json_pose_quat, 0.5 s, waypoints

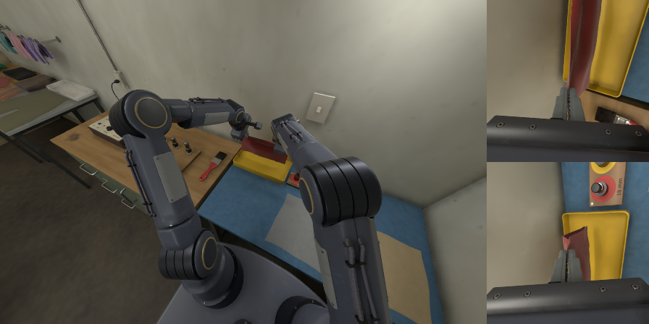R 599 123 1026, 51 0 -86, -86 0 -51, 2. L 598 317 1025, 52 1 -86, -86 0 -52, 2. Base. Camera 43 38 1539, 58 31 -76, 47 -88 0
{"right": {"position": [0.599, 0.123, 1.026], "rotation": [0.190, -0.682, 0.681, -0.188], "gripper": 0.002}, "left": {"position": [0.598, 0.317, 1.025], "rotation": [0.192, -0.682, 0.680, -0.188], "gripper": 0.002}, "base": [0.000, 0.000, 0.000]}

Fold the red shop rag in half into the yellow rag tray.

{"right": {"position": [0.648, 0.123, 1.018], "rotation": [0.213, -0.674, 0.674, -0.211], "gripper": 0.000}, "left": {"position": [0.646, 0.318, 1.018], "rotation": [0.216, -0.675, 0.674, -0.210], "gripper": 0.000}}
